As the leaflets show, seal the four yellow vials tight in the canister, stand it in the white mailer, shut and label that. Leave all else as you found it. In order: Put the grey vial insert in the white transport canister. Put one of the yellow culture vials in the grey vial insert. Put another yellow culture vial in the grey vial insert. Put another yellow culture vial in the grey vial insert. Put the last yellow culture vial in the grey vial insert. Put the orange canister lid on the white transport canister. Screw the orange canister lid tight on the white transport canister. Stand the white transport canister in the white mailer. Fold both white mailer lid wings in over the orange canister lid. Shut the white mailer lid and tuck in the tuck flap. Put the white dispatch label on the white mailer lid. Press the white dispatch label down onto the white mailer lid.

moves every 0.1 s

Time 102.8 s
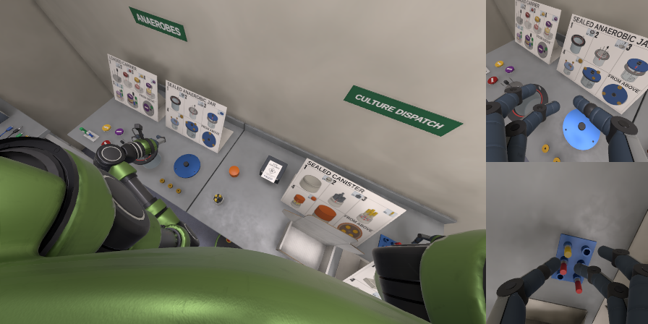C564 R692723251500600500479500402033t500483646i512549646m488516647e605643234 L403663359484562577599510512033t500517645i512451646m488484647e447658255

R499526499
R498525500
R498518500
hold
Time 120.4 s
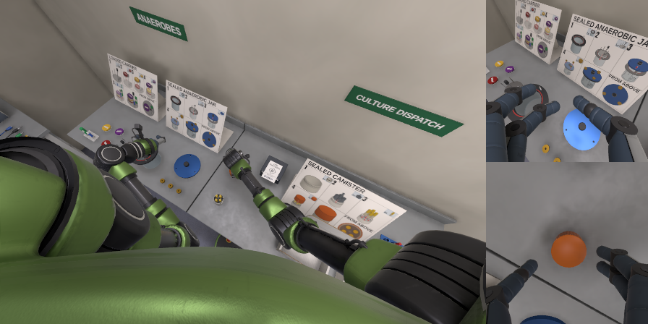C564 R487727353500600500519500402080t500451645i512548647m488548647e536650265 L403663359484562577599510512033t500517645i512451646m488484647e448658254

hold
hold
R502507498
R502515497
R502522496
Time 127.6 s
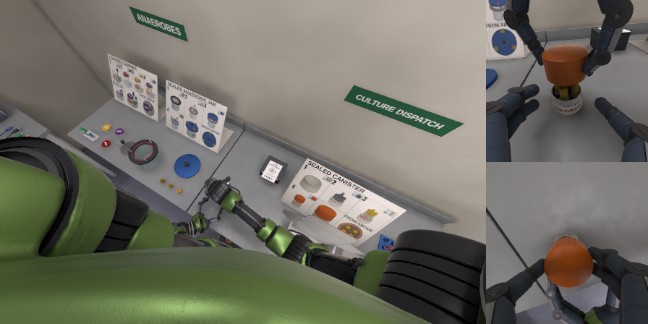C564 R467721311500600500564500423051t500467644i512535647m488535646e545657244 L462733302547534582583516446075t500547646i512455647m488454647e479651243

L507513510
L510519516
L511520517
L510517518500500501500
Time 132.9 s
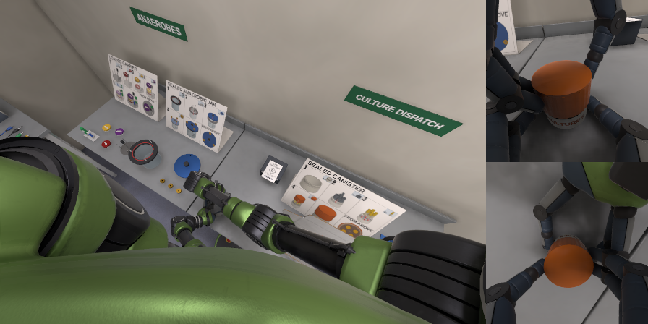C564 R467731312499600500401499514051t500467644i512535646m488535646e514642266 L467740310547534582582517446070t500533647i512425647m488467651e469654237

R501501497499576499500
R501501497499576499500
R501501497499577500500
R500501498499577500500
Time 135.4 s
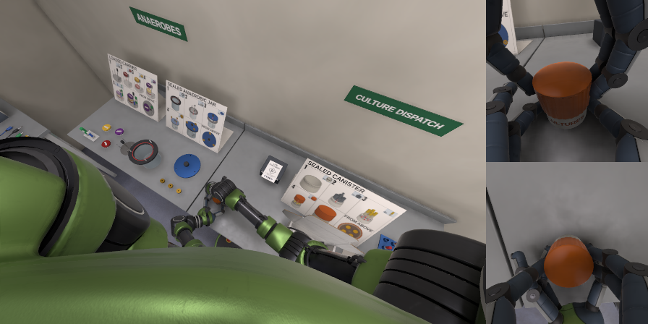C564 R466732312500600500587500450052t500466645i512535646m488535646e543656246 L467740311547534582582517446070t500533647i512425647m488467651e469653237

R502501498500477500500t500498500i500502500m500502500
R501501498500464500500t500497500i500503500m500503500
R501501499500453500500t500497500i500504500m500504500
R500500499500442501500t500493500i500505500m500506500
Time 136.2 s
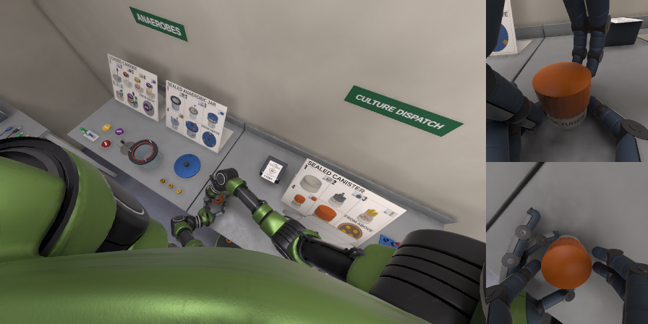C564 R467732311501600501588499548069t500456645i512542646m488542646e537653257 L467740310547534582582516446070t500534647i512425647m488467651e469653236

R499499499499424501500
R499499499499425500500
R500499498499425500500
R500498498499425500500
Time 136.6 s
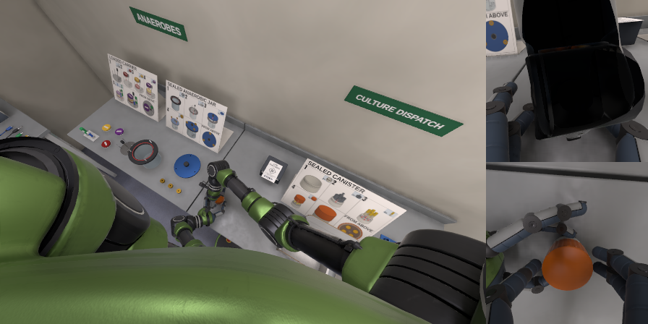C564 R467733311500600501527499596069t500456646i512542646m488542646e526647267 L467740310547534581582516446070t500534647i512425647m488467651e469653236

R501498498499425499500
R501498498499425499500
R501498498499425499500
R501498498499424499500
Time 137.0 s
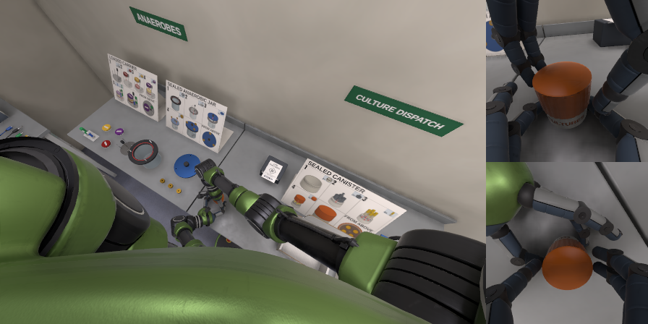C564 R467732311500600501450499587069t500456646i512542646m488542646e516640272 L467740310547534582582516446070t500534647i512425647m488467651e469653236

R501498498499426499500
R501499498500433499500
R501499499500443499500
R501499498500461499500
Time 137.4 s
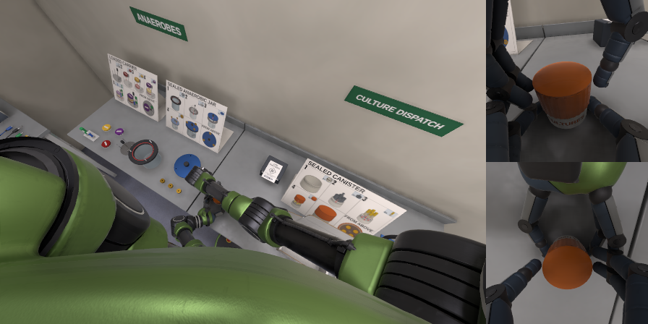C564 R467732312500600500405500532069t500456646i512541646m488542646e513640269 L467740310547534582583516446070t500534647i512425647m488467651e469653236

Ri500501500
Ri500502500
hold
hold
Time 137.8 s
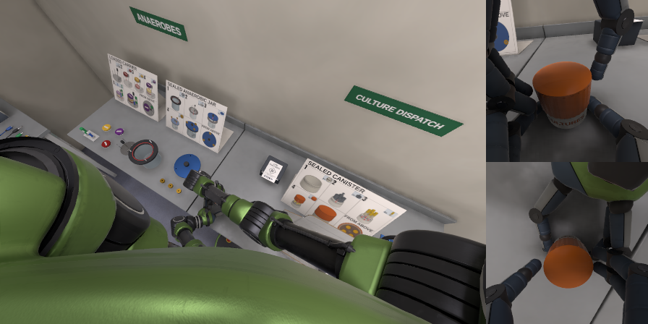C564 R467732312501600500401501513069t500456646i512541646m488542646e513641267 L467740310546534582583516446070t500534647i512425647m488467651e469654237

hold
Rt500504499i500496500m500496500
Rt500505500i500495500m500495500
Rt500505500i500495500m500495500
Rt500505500i500495500m500495500
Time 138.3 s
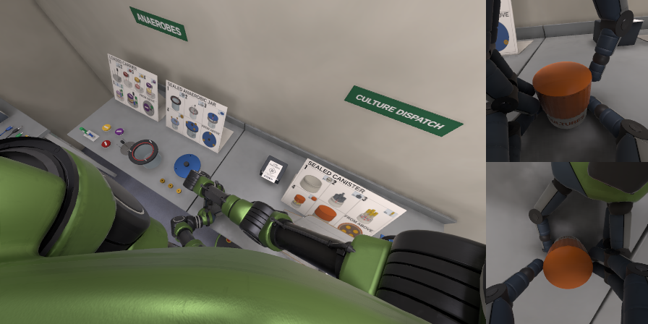C564 R467732311501600500401501513062t500460645i512538646m488539646e513641267 L467740310546534582583516446070t500534647i512425647m488467651e469654237

Rt500505500i500495500m500495500
Rt500505500i500495500m500495500
Rt500501500i500500501m500499500
Rt500510498i500493499m500493499
Rt500521495i500484497m500485497
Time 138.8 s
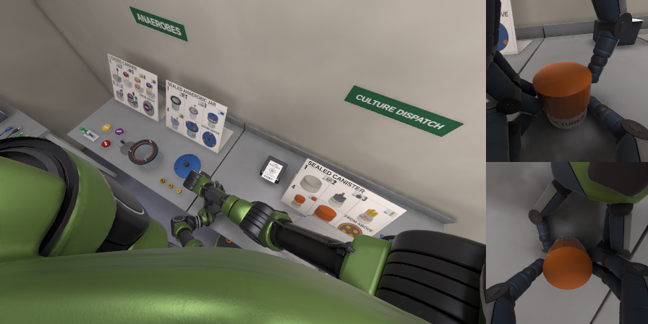C564 R467732311500600500401500513054t500464645i512535647m488536647e513641267 L467740310547534582583516446070t500534647i512425647m488467651e469653236

Rt500528491i500478494m500478495
Rt500526492
Rt500527492i500477494m500477495
R501499499500502500500t500526492
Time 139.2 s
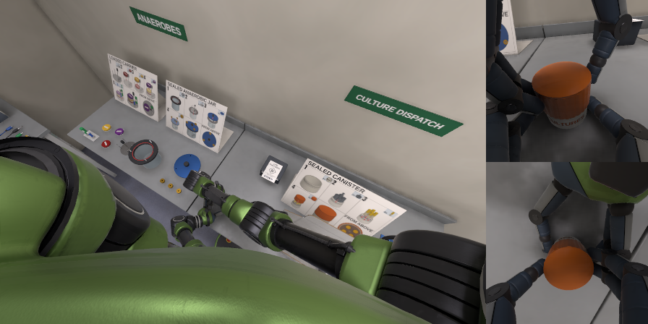C564 R467732311500600500401500513051t500466645i512534646m488535646e513641267 L467740310547534582583516446070t500533647i512425647m488467651e469653236

R501499499500511500500
R500499499500523500500
R500499499500536500500
R500499500500547500500
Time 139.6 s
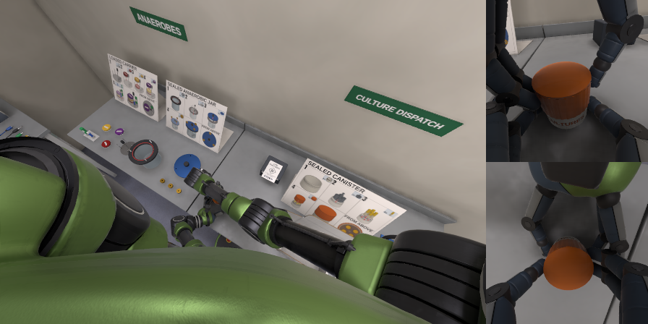C564 R467732311500600500407500536051t500466645i512534646m488535646e512640269 L467740310547534581582516446070t500533647i512425647m488467651e469653236

R500500499500558500500
R501500499500566500500
R501500499500571500500
R501499499500574500500
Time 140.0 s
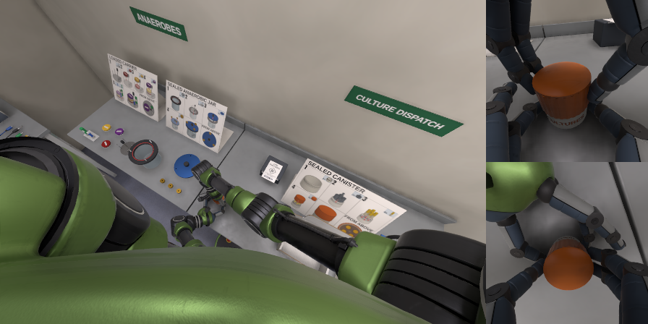C564 R467732311500600501450499587051t500466645i512534646m488535646e514639273 L467740310547534581582516446070t500533647i512425647m488467651e469653236

R501499499500575500500
R501499499499575501500
R501500499499576501500
R501500498499576501500
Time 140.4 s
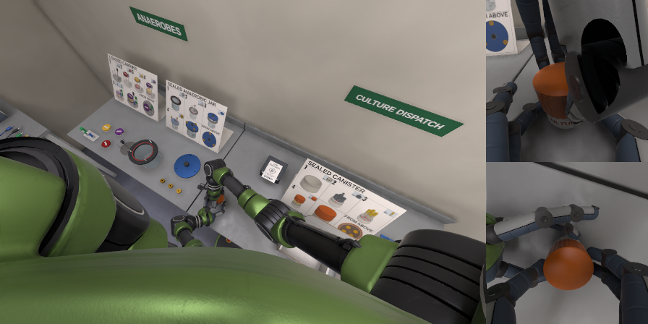C564 R467732311500600501527499596051t500466645i512534646m488535646e524645269 L467740310547534581582516446070t500533647i512425647m488467651e469653236

R501499498500576501500
R501499498500575501500
R501499498500575501500
R501499498500575501500
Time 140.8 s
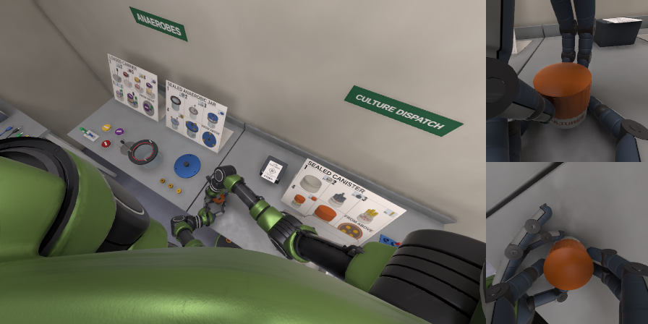C564 R467732312501600500588499548051t500466645i512534646m488535646e535652259 L467740310547534581582516446070t500534647i512425647m488467651e469653236

R501500498500576501500
R500499498501574501500
R500499499501567501500
R499499499502556502500
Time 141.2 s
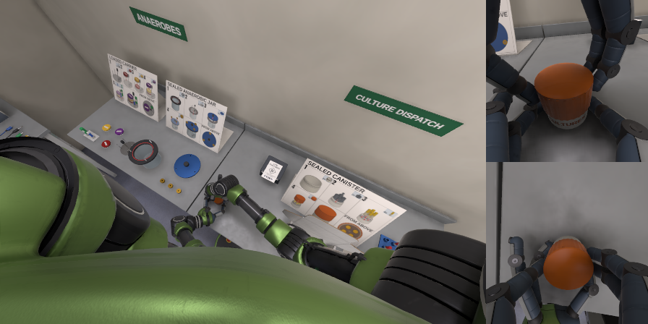C564 R467733312501600499596499474051t500466645i512534646m488535646e542656249 L467740310547534581582517446070t500534647i512425647m488468651e469653236

R499499499502538502500
hold
R499499500501509500500
hold
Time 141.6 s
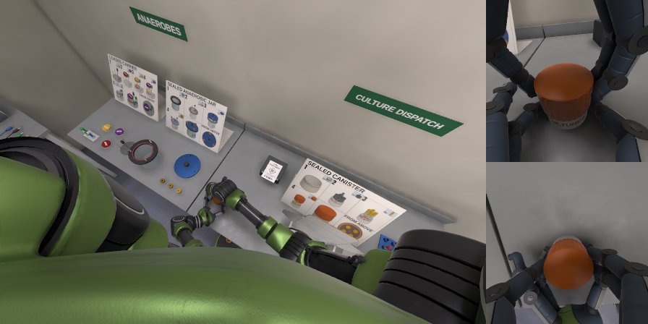C564 R467732312499600500587500451051t500466645i512534646m488535646e544656246 L467740310547534582582517446070t500534647i512425647m488468651e469653237

hold
hold
hold
Rt500520495i500482496m500482496
Rt500507499i500494499m500494499
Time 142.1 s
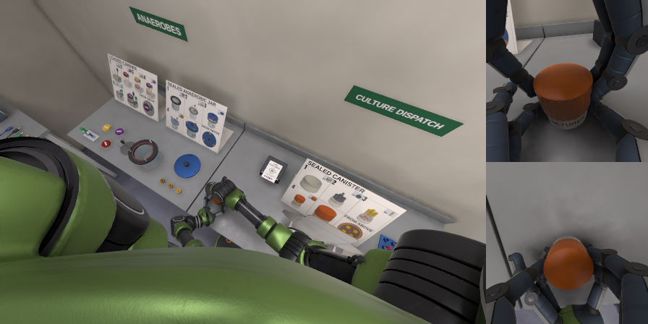C564 R467732312500600500587500450052t500466645i512534646m488535646e543656246 L467740310547534582582517446070t500534647i512425647m488467651e469653236

Rt500499500i500501500m500501500
Rt500498500i500502500m500502500
Rt500497500i500503500m500503500
Rt500496500i500503500m500504500
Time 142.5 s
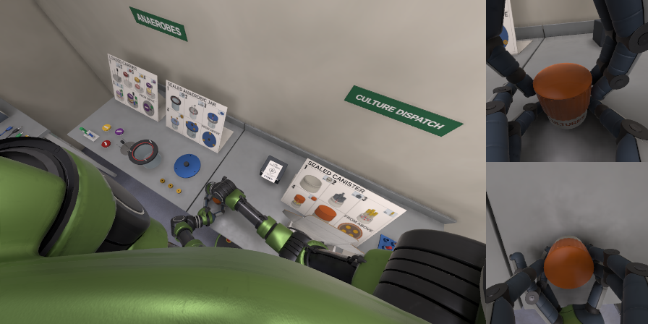C564 R466732312500600500587500450058t500463645i512538646m488538646e544656246 L467740310547534581582516446070t500534647i512425647m488468651e469653236

Rt500493500i500506500m500506500
Rm500504500
hold
Rt500498501i500501500
R501500499500498500500
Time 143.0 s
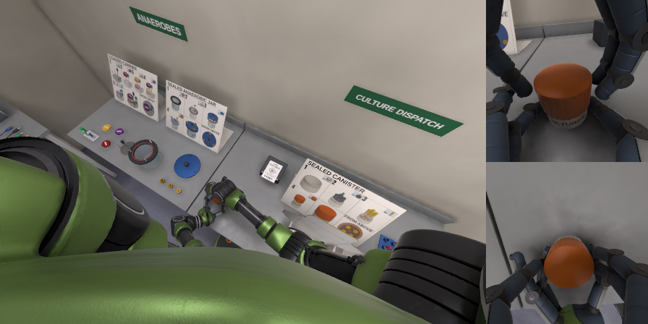C564 R466732312500600500587500450068t500457645i512543646m488542646e544656246 L467740310547534581582516446070t500534647i512425647m488468651e469653236

R501500499500489500500
R501500498500478500500
R500500499500465500500
R500499499500455500500
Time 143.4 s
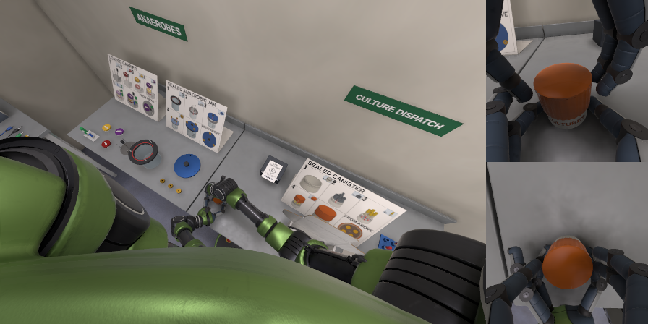C564 R467733311501600500594499466069t500456646i512543646m488542646e543656247 L467740310547534582582516446070t500534647i512425647m488468651e469653237

R500499499500444501500
R500499499500436501500
R499499499500430501500
R499499499500427501500
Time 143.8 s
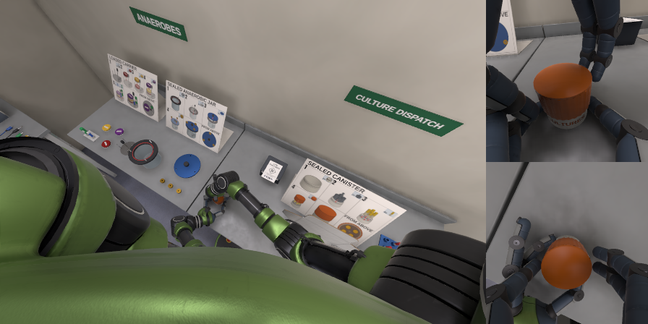C564 R467733311501600500596499527069t500457646i512543646m488542646e539654254 L467740310547534582583516446070t500534647i512425647m488468651e469653237

R499499499499427501500
R499498499499427501500
R500498499499427500500
R500498498499426500500
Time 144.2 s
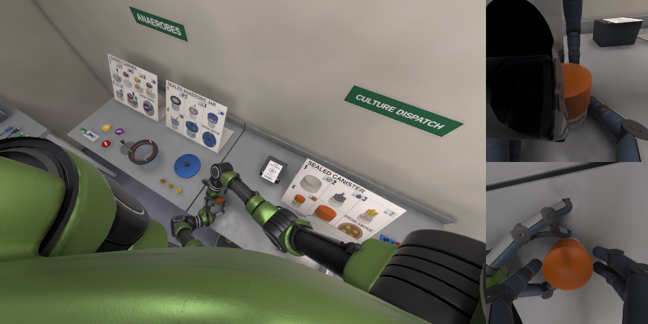C564 R467733311500600501550499587069t500456646i512543646m488542646e530649265 L467740310547534582582516446070t500534647i512425647m488468651e469653236

R500498498499426500500
R500498498499427500500
R501498498499427499500
R501499498499427499500
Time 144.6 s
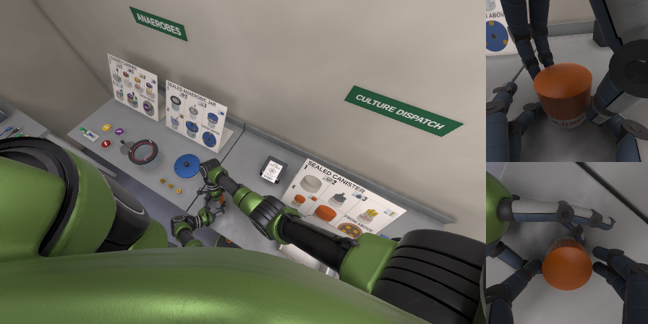C564 R467733311499600501475499597069t500456646i512543646m488542646e519642272 L467740310547534582582516446070t500534647i512425647m488468651e469653236

R501499498499427499500
R501499498500427499500
R501499498500427499500
R501498498500427499500
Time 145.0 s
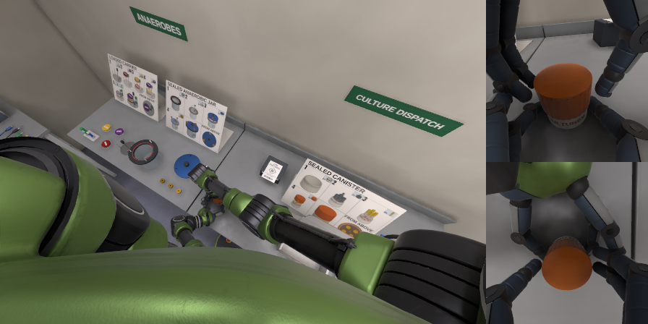C564 R467733311499600500420499560069t500456646i512542646m488542646e512639271 L467740310547534581582516446070t500534647i512425647m488468651e469653236

R501499499500427499500
R501499498500427499500
R501500498501426499500i500502500
R501500498501426499500i500503500
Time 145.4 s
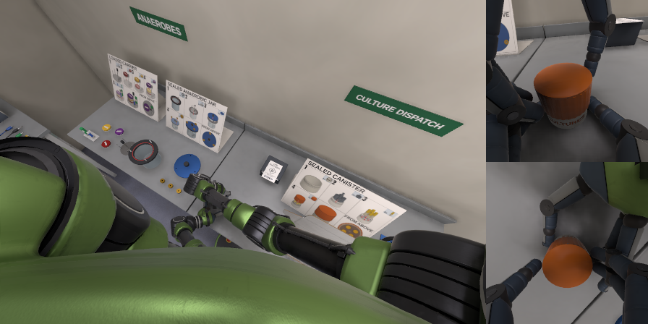C564 R467732312499600499401499488067t500456646i512540646m488542646e516644262 L467740310546534582583516446071t500534647i512424647m488468651e469654237

R501500498501426500500i500504500
R500500498501426500500i500501500
R500500499501426500500m500504500
R501499499501427500500
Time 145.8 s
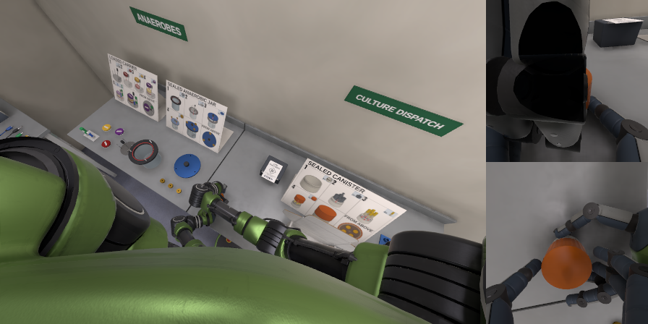C564 R467733312500600499446499416069t500456646i512543646m488542646e527651253 L467740311547534582583516446070t500534647i512425647m488468651e469654237

R501499499502434500500m500501500
R501499500502445501500
R501499500502463501500
hold
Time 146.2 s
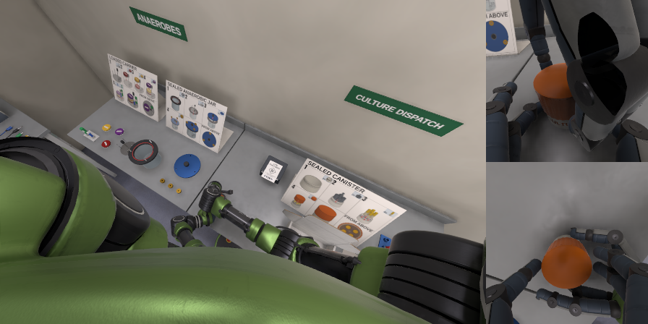C564 R467733312500600500505500400070t500456646i512543646m488543646e537655248 L467740311547534582582516446070t500534647i512425647m488468651e469653237

hold
hold
R500499499500499500500
hold
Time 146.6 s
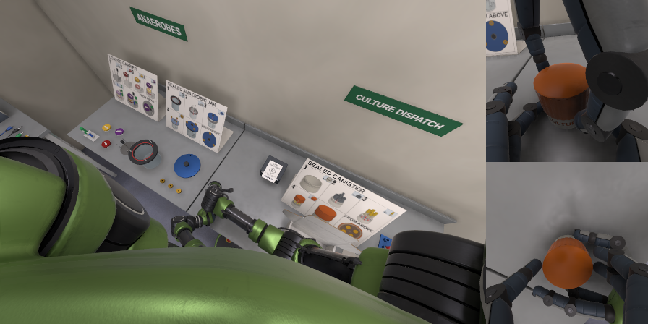C564 R467732312500600500513500401070t500456646i512543646m488543646e538655247 L467740310547534581582516446070t500534647i512425647m488468651e469653236

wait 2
Rt500504500i500496500m500496500
Rt500505500i500495500m500495500
Ri500495500m500495500
Rt500505500i500495500m500495500
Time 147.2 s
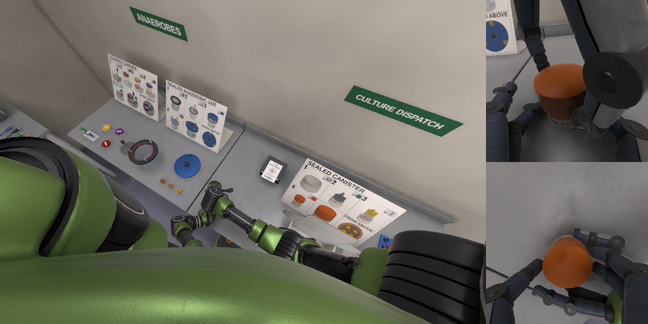C564 R467732312500600500513500401063t500460646i512540646m488540646e538655247 L467740310547534582582516446070t500534647i512425647m488468651e469653236

Rt500505500i500495500m500495500
Rt500505500i500495500m500495500
Rt500500499i500499500m500495500
Rt500505499i500497500m500497500
Rt500516496i500489498m500490498
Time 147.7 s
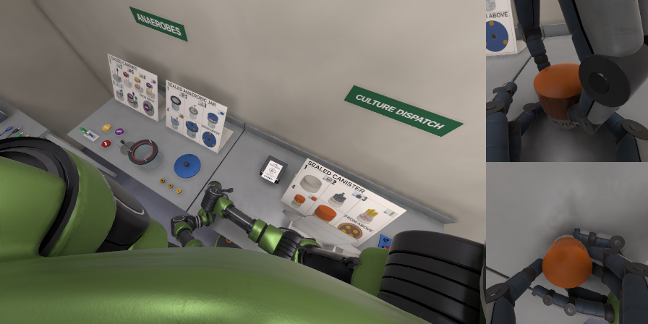C564 R467732312500600500513500401055t500463645i512536647m488535647e538655247 L467740311547534582582516446070t500534647i512425647m488468651e469653236

Rt500526493i500481496m500482496
Rt500528491i500478495m500479495
Ri500477495m500478495
R501499499500502500500
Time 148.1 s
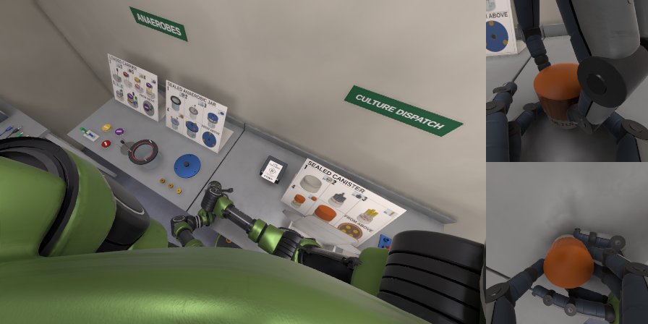C564 R467732312500600500513500401052t500466644i512535646m488534646e538655247 L467740310547534581582516446070t500534647i512425647m488468651e469653236

R501500499500511500500
R501500499500523500500
R501500499500536500500
R501500499500547500500
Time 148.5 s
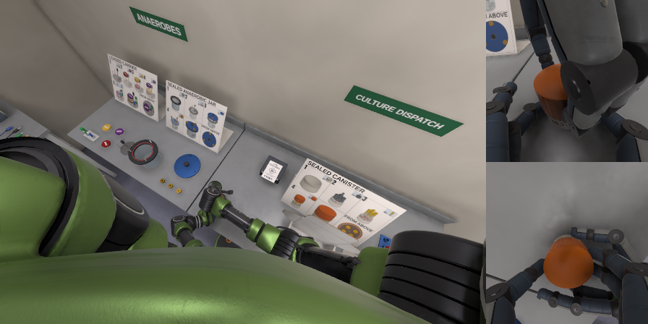C564 R467733312500600500495500400051t500466644i512535646m488534646e535655248 L467740310547534581582517446070t500534647i512425647m488468651e469653236

R501500499500558500500
R501500499500566500500
R501500499500572499500
R500500498500574499500
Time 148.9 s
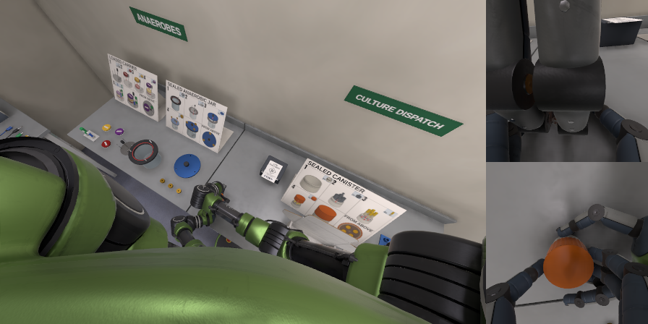C564 R467733312499600500436499423051t500466644i512535646m488534646e526651254 L467740310547534581582516446070t500534647i512425647m488468651e469653237

R500499498500575499500
R500499498500575499500
R501499499499575499500
R501500498499576499500
